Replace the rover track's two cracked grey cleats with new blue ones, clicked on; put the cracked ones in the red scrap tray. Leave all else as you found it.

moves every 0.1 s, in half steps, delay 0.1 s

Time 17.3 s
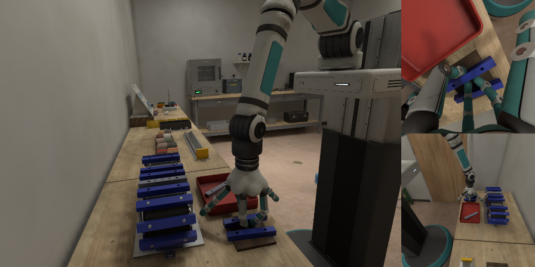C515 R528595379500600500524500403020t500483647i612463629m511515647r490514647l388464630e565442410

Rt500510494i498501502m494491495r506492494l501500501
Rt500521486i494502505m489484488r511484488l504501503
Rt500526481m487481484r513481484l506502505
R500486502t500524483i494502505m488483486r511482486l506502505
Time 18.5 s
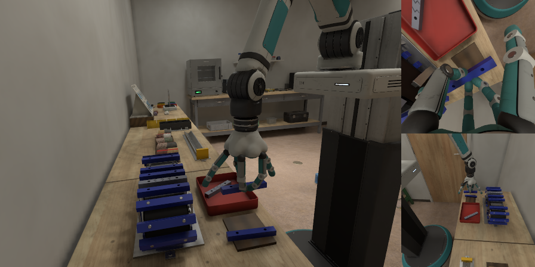C515 R525565381500600500524500403014t500485645i595469642m508512645r492512645l405469642e574419420

R436432537500502500500i496501502m489478484r511478484l504501502
R423452542
R416470547500502500500i496501502l503501501
R411486550
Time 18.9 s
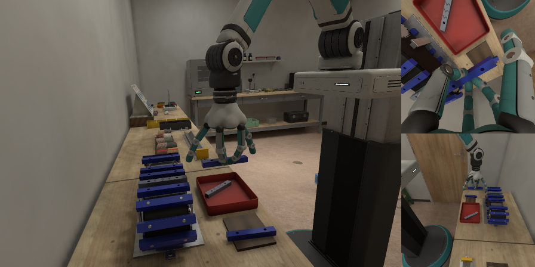C515 R510552388500600500523500403014t500485645i591470644m508512645r492512645l409470644e570418428

R411494550
R411498550500502500500
R411498550t500527480r510477484l501500501
R411498550
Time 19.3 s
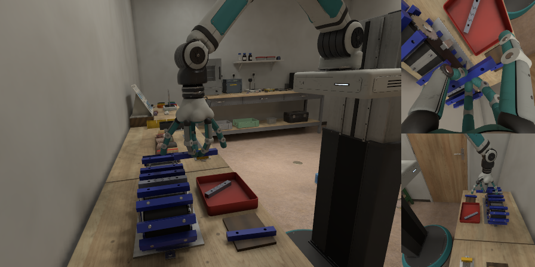C515 R491551398501600500521499402014t500485645i589471645m508512645r492512645l410471645e561425433

R411498548502502502500
R421506544
R436520537t500528480m490478484r510477484
R457528525
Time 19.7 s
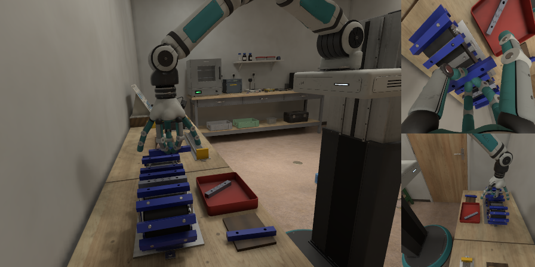C515 R472552408500600500520500402014t500485645i589471645m508512645r492512645l411471645e553436437

R479530514
R492522507
R501512504
hold
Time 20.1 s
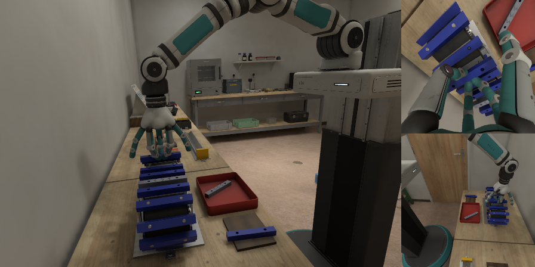C515 R468558410500600500520500402014t500485645i589471645m508512645r492512645l411471646e550441437

R502498502t500527480m491477484r509477484
hold
hold
hold
R502502502
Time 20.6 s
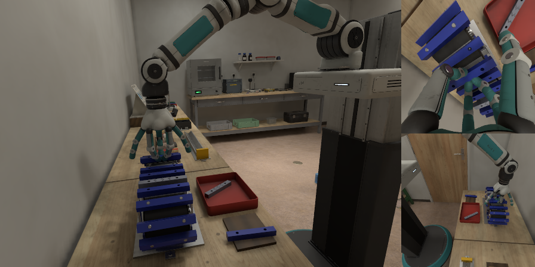C515 R468559410500600500520500402014t500485645i589471645m508512645r492512645l411471646e550441437

R502506500
R504508501t500528480m491477484r508476484
R503508503
R502510502
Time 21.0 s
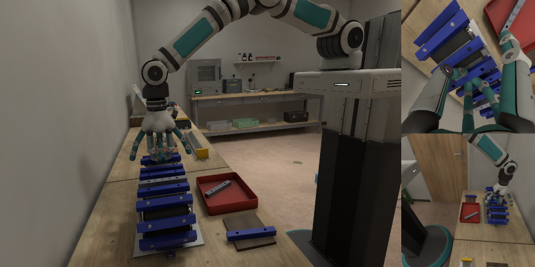C515 R468561410500600500520500402014t500485645i589471645m508512645r492512645l411471646e550442437

R502508502
R502508502
R502508502m492477485
R502508502
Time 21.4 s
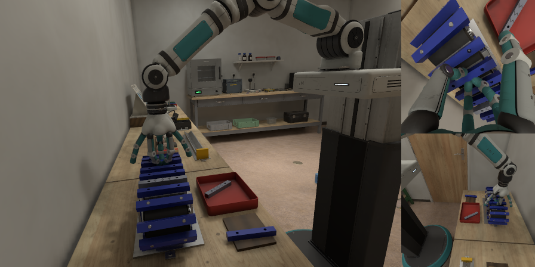C515 R468563410500600500520500402014t500485645i589471645m508512645r492512645l411471646e549444437

R502506502
R502504502m493477485r507477485
R502498502
R502494502
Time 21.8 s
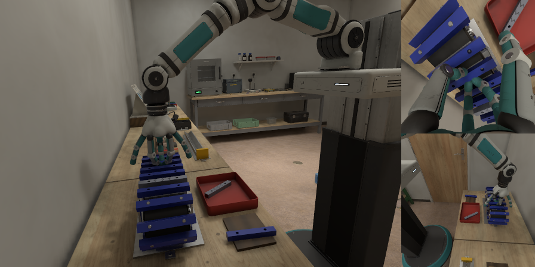C515 R468563410500600500520500402014t500485645i589471645m508512645r492512645l411471646e549444437

R502494502
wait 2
R502496502t500519488m493486491r507486491
R502498502t500505497m499496498r501496498
R502500502t500499500m501500500r499500500
Rm501500500r499500500
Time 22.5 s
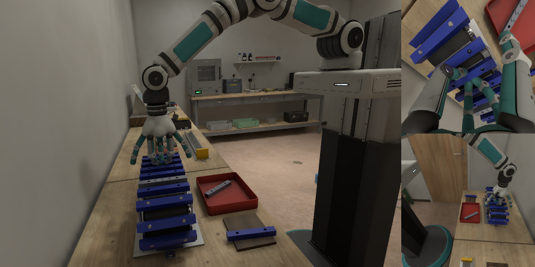C515 R468563410500600500520500402015t500484646i589471645m509513646r492513646l411471646e549444437

R502494502t500499500m501500500r499500500
R502484502m501500499r499500499
R502466498t500500499m501501499r499501499
R504452491t500500499
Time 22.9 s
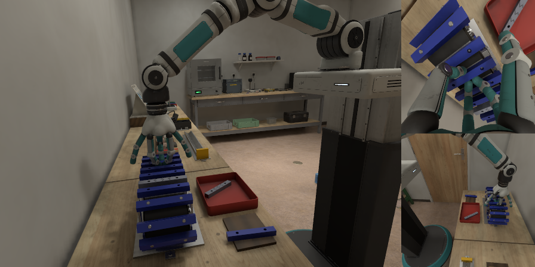C515 R468562410500600500520500402019t500482646i589471645m510514646r491514646l411471646e550442437

R511460461t500499500i509497495m501502501r498502501l491497495
R516478430i513496492m502502501r498502501l487496492
R520494410t500499501i515495491l482495489
R520498410t500499501i514496490l487496491
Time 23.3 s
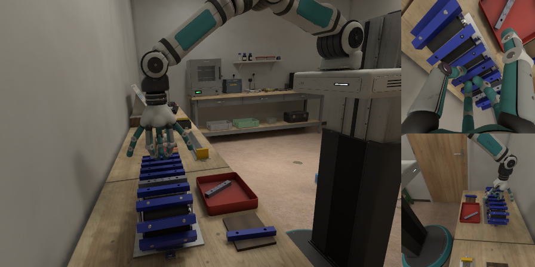C515 R470555399500600500520500402022t500481646i598468640m511515646r489515646l402468641e553441431

R518498418t500499501i511497492l489497491
R516502430i508498493l495498496
R510514453498500500500l494498495
R508526475l494498494
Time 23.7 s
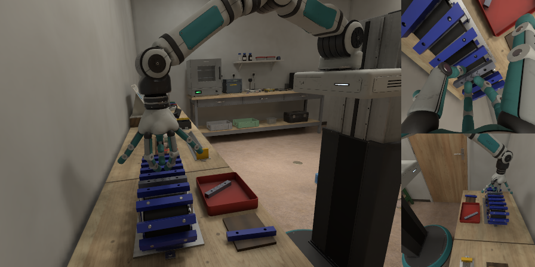C515 R473556382500600501520501402024t500480647i611464631m512516646r489516646l391465633e554447424

R504528491l497499497
R502524498i502499498
R502518502l497499497
R502514502
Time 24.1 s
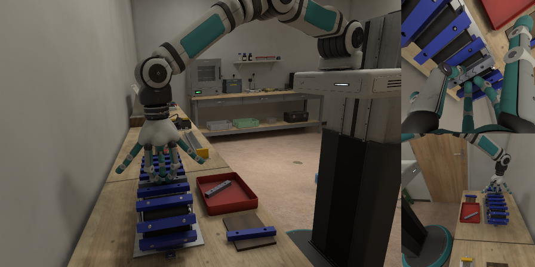C515 R474562379500600500520500402024t500480647i608465634m512516646r489516646l389464631e553451422

R502508502
Ri504499496
hold
hold
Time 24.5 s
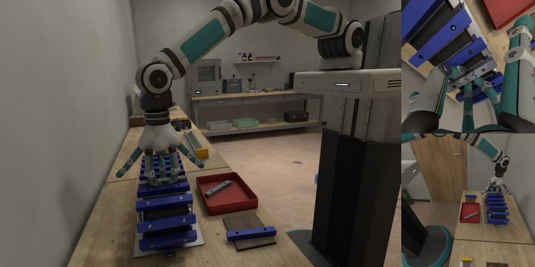C515 R474563379500600500520500402024t500480647i608465633m512516646r488516646l388464630e553452422

Rt500504500i505499496m498498501r501498501l499500499
Rt500505500m498497501r502497501
Rt500505500m497496500r503496500
Rt500503498m498497498r502497498
Rt500512492i499500500m493490493r507490493l501500500
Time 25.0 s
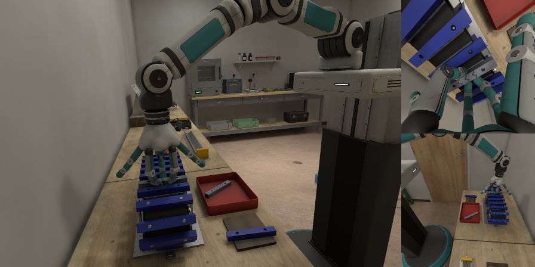C515 R474563379500600500520500402020t500484647i611464631m511515648r489515648l389464631e553451422

Rt500520486i496501503m489484488r511485488l503501503
R502496502t500521485i493502506m488483487r512483487l506502505
R502490502t500524482i494501504m487480484r513480484l505502504
R502480502t500526481i496501503m486479483r513479483l505502504
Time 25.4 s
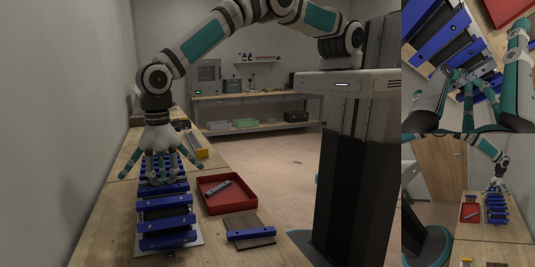C515 R474564379500600500520500402016t500486645i604466637m509514646r491514646l395466636e553452422

R502468502t500526480i497501502m486478482r514478482l505501504
R508456508502498502500i495502503r513478483l505501503
R517448514505496503500m487478483l503500502
R533450526513490507500i496501503
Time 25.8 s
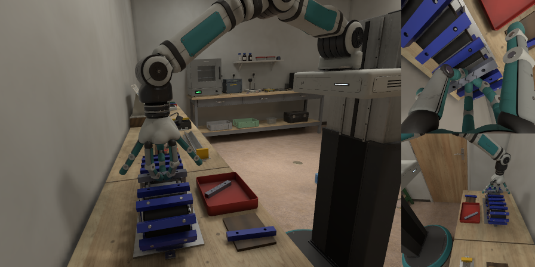C515 R475557380499600501521501402015t500486645i599468640m508514645r492514645l402468641e555444423

R552468540522482511500i495501503
R564486551526478512500
R568496554528476512500i500500499l499500499
R568500554529478515500i500500499m487477483
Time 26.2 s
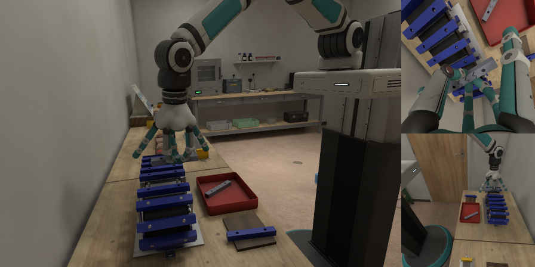C515 R485551389490598515533518407015t500486645i593469644m508514645r492514645l401467641e564429423

R568500554529478515500i499501500
R568502554528476514500i496502502m488477483r512477483
R566508554528476514500i495502502
R566520554528478514500
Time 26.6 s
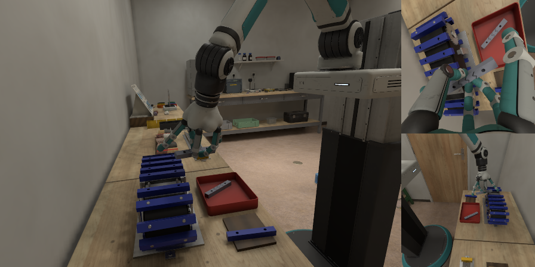C515 R499552401475591532545540420015t500486645i592470644m509514645r491514645l405469643e573419422

R568536554529478515500
R563558549528478512500
R554580543522482511500
R542594534517486508500
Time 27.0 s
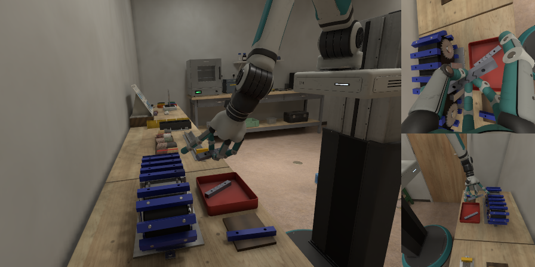C515 R512561412460581544552559438015t500486645i589471645m509514645r491514645l405469643e574423416

R528604523511492507500
R515600514505496503500
R507590508
R503570503
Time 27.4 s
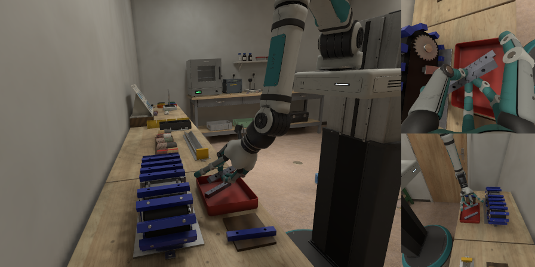C515 R517583416455576547553565446015t500486645i589471645m509514645r491514645l405469643e568441408

R503550503
R502528502
R502510502
Rm489476483r511477483
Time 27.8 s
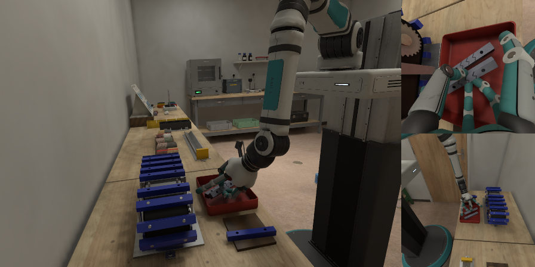C515 R517593416455576547553565446015t500486645i589471645m509514645r491514645l405469643e566447406

hold
hold
R502500502t500514492m494487493r506487493l498499499
R502502502t500501500m499500500r501500500l499500500
R502502502t500499500m500501500r500501500
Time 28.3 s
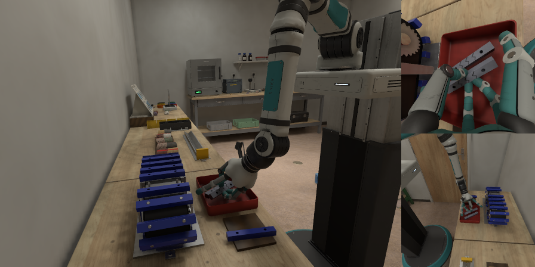C515 R517593416455576547553565445016t500486645i589471645m509514646r491514645l404469643e566448406

R500502502r500500499
R500502502t500500499m500500499r499500499
Rt500499499i502499499m501500499r499500499l498499499
R502498500t500496500i504499498m503503500r497503500l496498497
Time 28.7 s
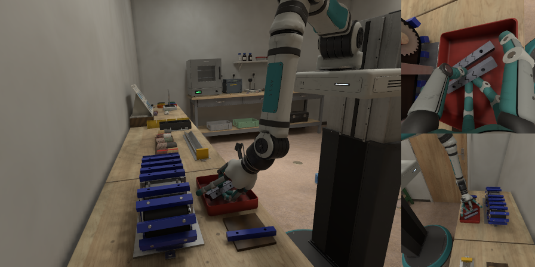C515 R517594416455576547553565446020t500483645i589471645m509516646r490516645l406469644e566448406

R502492500t500496500m503503500r497503500
R502474502r498502500l497499498
R502452500i509497495r499501501l492498494
R505434487494506499500t500498501i511496493m501500501r499501501l489497492
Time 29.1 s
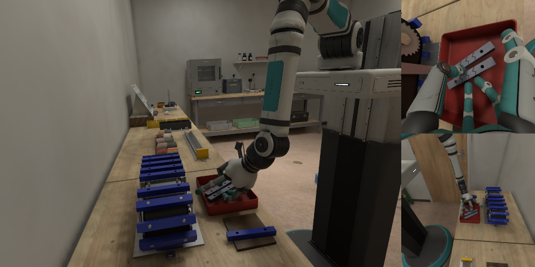C515 R517591416455576547553565446027t500479645i592470643m512518646r488518645l402468641e567444407

R509430469487514495500t500498501i515495490m501500501
R512450454480520489500t500498501i512496491l491497493
R513476443476522488500i509497493r499500500l494498495
R513492439474524488500i506498495
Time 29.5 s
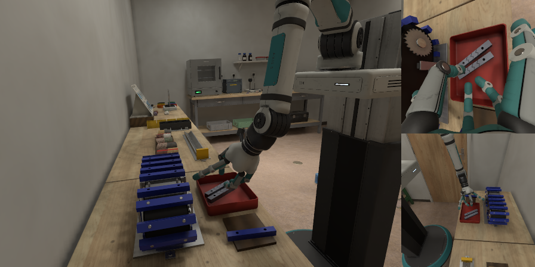C515 R519579408463583543549556433029t500477646i608465633m513519647r487519646l391464633e571433409

R513496439474526488500
R515496440474526486500i502499499
R515498442472524486500l499500499
R515498442472524488500
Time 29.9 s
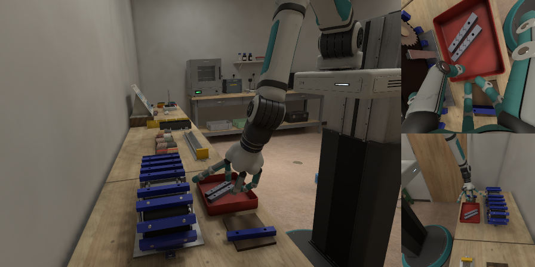C515 R523579394478592532539538416030t500477646i613463629m513519647r486519646l388463630e572432409

R513498441472524488500
R515498440474526488500
R515498442474526488500
R515504444472524488500
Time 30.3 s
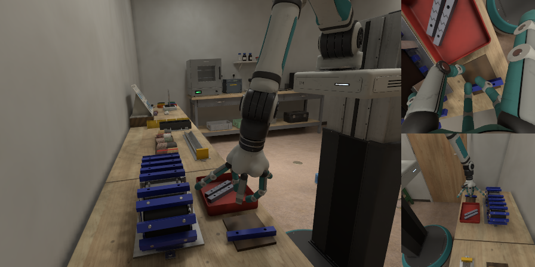C515 R526579380491598516525518405030t500477646i612463630m513519647r486519646l387463629e572432409

R514510448474522488500i500500499
R510520463481516492500
R507524479489510495500i501500499
R504516493495504497500i504499496
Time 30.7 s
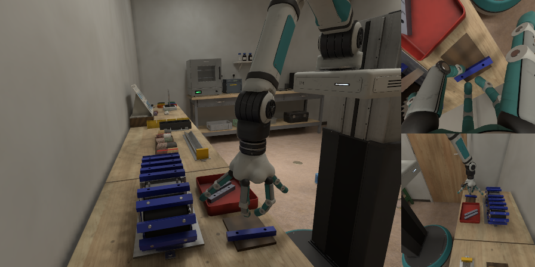C515 R528582370499600502512502401030t500477646i610464632m513519647r486519646l387463629e571435408

R502506500i504499496
hold
hold
hold
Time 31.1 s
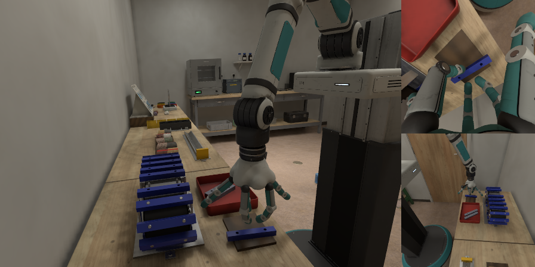C515 R529584369500600500511500401030t500477646i610464632m513519647r486519646l387463629e570436408

R502508492
R500520484
R501528486
R501526494
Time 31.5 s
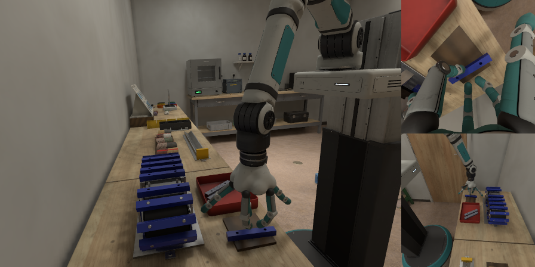C515 R528588367500600501511501401030t500477646i610464632m513519647r486519646l387463629e569440406

R502524500
R500522502
R502520502
R500512500
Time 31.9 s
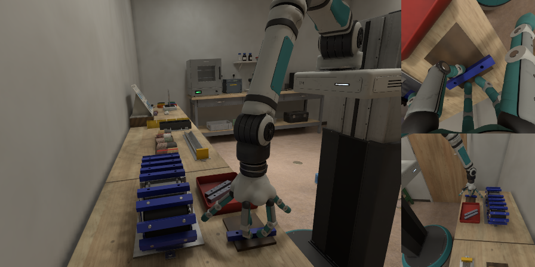C515 R528593366500600500511500401030t500477646i610464632m513519647r486519646l387463629e568445405

R502506500
R502502502
hold
hold
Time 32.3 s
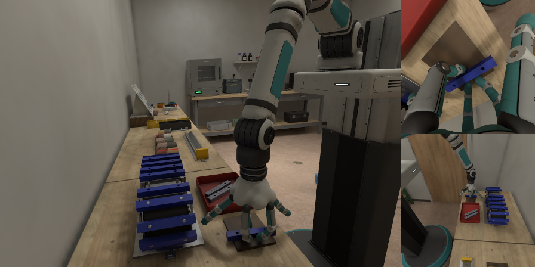C515 R528595366500600500511500401030t500477646i610464632m513518647r486519646l387463629e568446405

R502498502
hold
Rt500501500i503499497m499498500r500499500
Rt500505500m497496500r503497500
Rm497496500r505494500
Rt500505500m497496500r503497500
Rt500505500m497495500r503496500
Rt500505500r502496500
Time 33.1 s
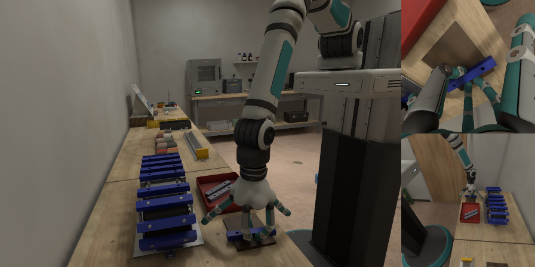C515 R528595366500600500511500401020t500482647i610464631m510515647r490515647l387463629e568446405

Rt500511494i501500499m494491494r506491495l502501502
Rt500521485i498501502m488484486r511484487l506502505
R502496502t500523483i495502504m487482485r512482486
R502478502t500520486i494502505m490485489r510485489l506502505
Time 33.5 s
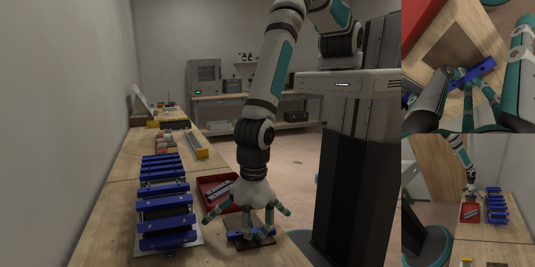C515 R528595366500600500511500401014t500484646i609465633m508513646r492513645l390465632e568446405

R502454502t500523484i494502505m490483487r511483487l506502505
R502428502t500525481i494502505m488481485r512481485l506502505
R500410502500498500500t500526480m488480484l506502504
R495400503r513480484l506502504
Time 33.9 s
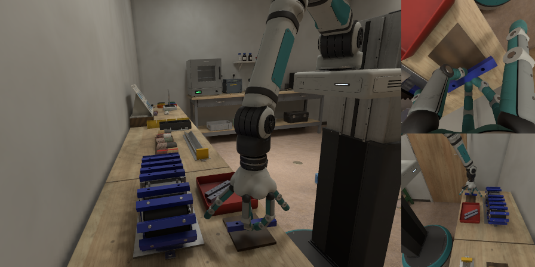C515 R528584366500600500511500401014t500485645i602467639m508513645r492513645l397467638e571435408

R489398504t500526480m488479483r513479483l507502504
R475402509t500527480m488478483l507502504
R458408513500498500500l507502504
R439424517l506502503
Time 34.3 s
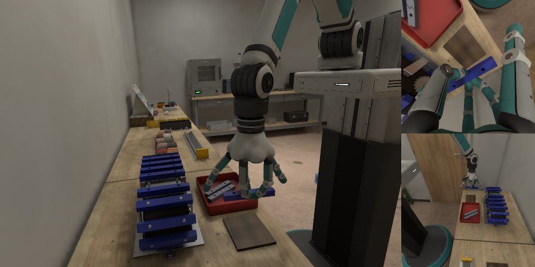C515 R524563367500600500512500401013t500485645i600468640m508513645r492513645l405469642e575423415

R422440520500496500500
R410462525
R404478526500496500500
R404490528500496500500
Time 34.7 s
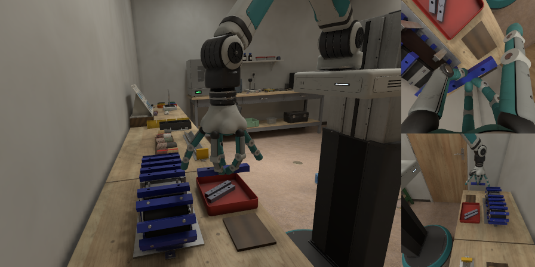C515 R507552371500600500514500401013t500485645i600468640m508512645r492513645l410471645e569425420

R402494527500494500500r512478483l501500501
R404498526
R406502524500496502500
R421514521500496502500
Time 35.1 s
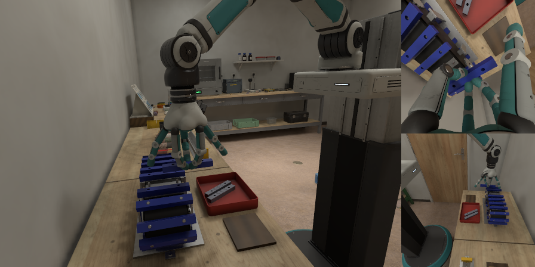C515 R486551376501600500518500402013t500485645i600468640m508512645r492512645l410471645e559437422

R440526520
R467530511500498502500m489477483
R486526507
R498516502
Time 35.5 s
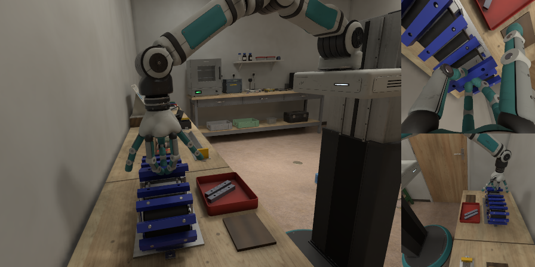C515 R474557379501600500520500402013t500485645i600468640m508512645r492512645l411471645e554448423

R502506502
hold
Rm489477483r511477483
hold
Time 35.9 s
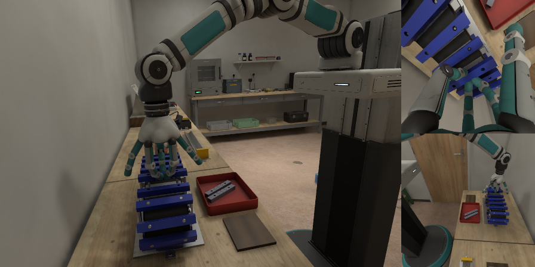C515 R474559379500600500520500402013t500485645i600468640m508512645r492512645l411471645e554448423

hold
R502500502
R502504502
R502508502
R502508502
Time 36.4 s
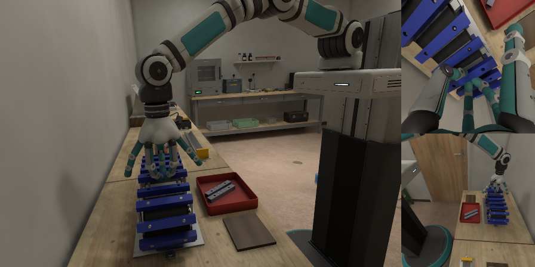C515 R474560379500600500520500402013t500485645i600468640m508512645r492512645l411471645e554449423

R502508502
R502508502
R502508502m490477483r510477483
R503508503
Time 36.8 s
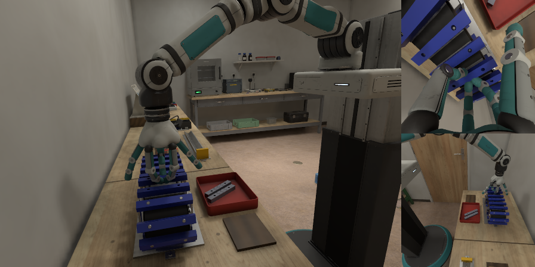C515 R474562379500600500520500402013t500485645i600468640m508512645r492512645l411471645e553451422

R503508503
R503508503
hold
R502500502
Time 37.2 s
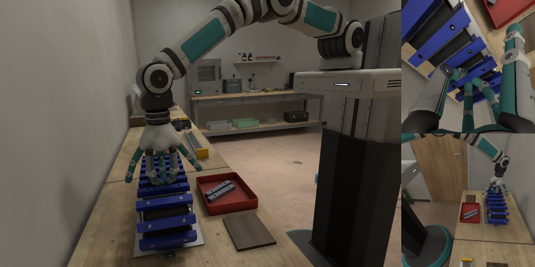C515 R474564379500600500520500402013t500485645i600468640m508512645r492512645l411471645e553451422

R503494505
R503492505m491476484l500500499
hold
hold
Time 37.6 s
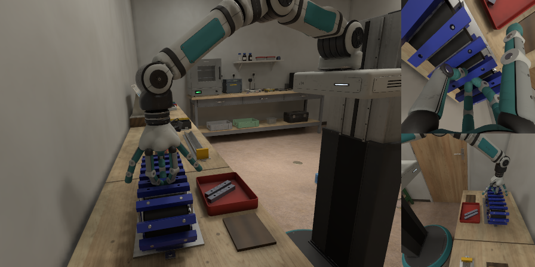C515 R474564379500600500520500402014t500485645i600468640m508512645r492512645l411471645e553451422

R503494505t500519488m493485490r508484490l499500500
R503498505t500505498m499496498r502496498l500500501
Rt500499500m501500500r499500500
hold
R503494503t500499499m501500499r500500499l501500500
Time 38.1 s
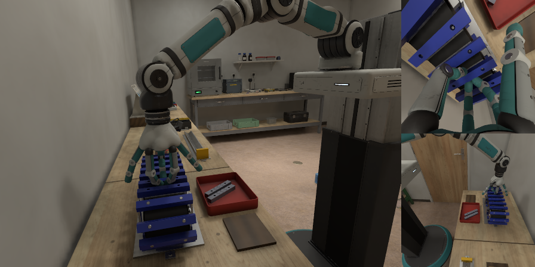C515 R474563379500600500520500402018t500483646i600468640m508514646r491514646l411471646e553451422

R502484502m501500499r500500499
R502460502502500500500t500497499m503502499r498502499
R502438502504498501500t500491500i505498496m506507500r494506500l490497494
R504422501511490507500t500488501i509497493m508510501r492509501l485495491
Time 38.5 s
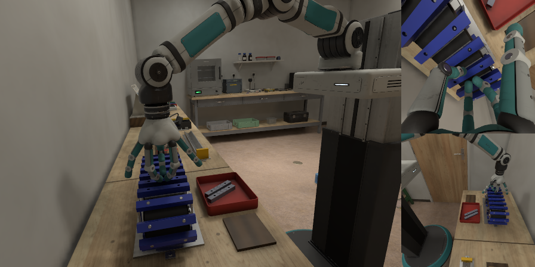C515 R474556379500600501521501402024t500479645i600468640m511516645r489516645l410471645e554447423

R505420503520482511500t500487501i509497492m509511501r492511501l484495490
R515426505524478512500t500488501i507498494m508510501r492511501l485495490
R526438512526478512500t500488501i504499496m508510501r492511501l489497492
R536448520526478512500t500488501i504499497m507510501r492510501l493498494
